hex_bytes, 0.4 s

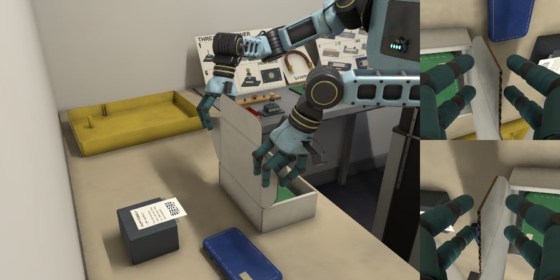R 2 426 932, -18 92 -35, 90 29 31, 30, tips 19 -23 131, 19 23 131, -19 23 131, -19 -23 131. L 118 426 667, -38 92 10, -84 -30 -45, 30, tips 19 24 131, 19 -23 131, -19 -23 131, -19 23 131. Base. Camera 607, -1 45 89, 100 3 0

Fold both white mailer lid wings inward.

7F97FC7FC800800800BBA8008008008008008008008008008008008008058017FE800800800BAC800800800800800800800800800800800800800800800
